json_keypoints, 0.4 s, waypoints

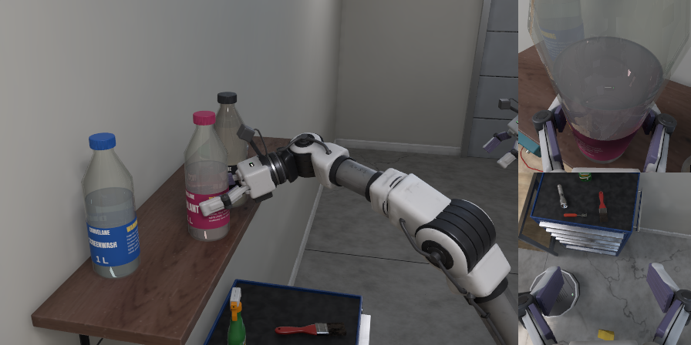R 585 -219 1557, 37 52 -77, 83 -56 3, 96. L 597 644 1645, 29 90 -31, 95 -31 0, 73. Camera -228 1028 2068, 79 -49 -38, -53 -85 0
{"right": {"points": [540.0, -281.3, 1649.7, 536.8, -187.0, 1555.6, 632.8, -251.9, 1558.6]}, "left": {"points": [561.7, 535.2, 1682.4, 641.1, 629.3, 1644.8, 552.2, 658.0, 1644.8]}}

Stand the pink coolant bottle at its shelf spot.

{"right": {"points": [538.7, -282.4, 1649.9, 535.7, -187.8, 1555.9, 631.7, -252.8, 1559.1]}, "left": {"points": [559.0, 533.9, 1679.5, 637.2, 627.8, 1641.8, 553.9, 655.9, 1641.7]}}
